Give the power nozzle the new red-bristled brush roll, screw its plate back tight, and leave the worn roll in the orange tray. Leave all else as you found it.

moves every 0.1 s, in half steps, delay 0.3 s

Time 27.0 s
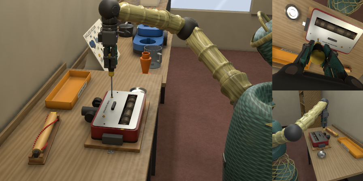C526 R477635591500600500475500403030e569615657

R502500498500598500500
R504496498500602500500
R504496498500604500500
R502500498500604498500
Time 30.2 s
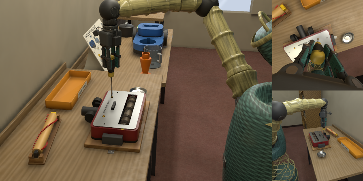C526 R477637589500600501558499581030e584585643

R502506502498388500500
R502506502498390500500
R502506502498390500500
R502506502498390500500
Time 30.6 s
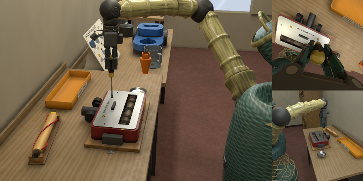C526 R478637590500600500471500596030e580594649

R502506502498388500500
R500506504498388500500
R500506504498390500500
R498506502500392500500
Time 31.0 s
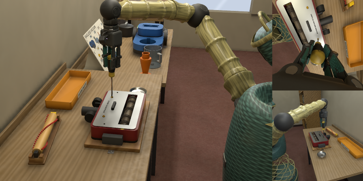C526 R478637590500600500415500553030e577601653

R498506502500394500500
R498506502500396502500
R498506502498396502500
R498506502498394500500e483534511
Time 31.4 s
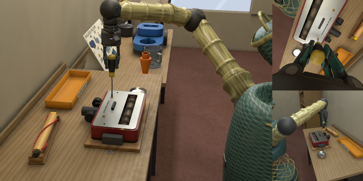C526 R478637590500600501403501476030e574606655

R496506500500394500500
R498506500498394502500
R498506500498402502500
R498506500498438500500
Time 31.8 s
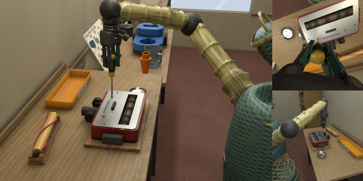C526 R477637591501600501455501411030e571612657

R498506500500478500500
hold
hold
R500496500
